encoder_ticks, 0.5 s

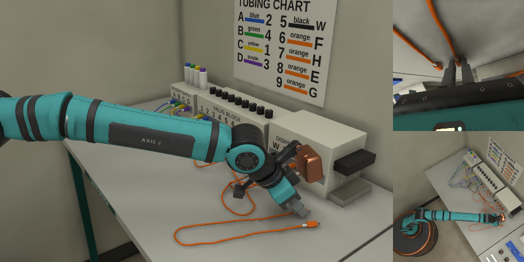R joints 44 32 70 10 40 -15, 820 -709 867, 51 -35 -79, 57 82 0, 13. Camera 196 -1045 1384, 61 68 -42, 73 -68 -3
2553,2412,2846,2157,2506,1878,13

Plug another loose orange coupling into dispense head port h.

2560,2405,2771,2229,2612,1753,0
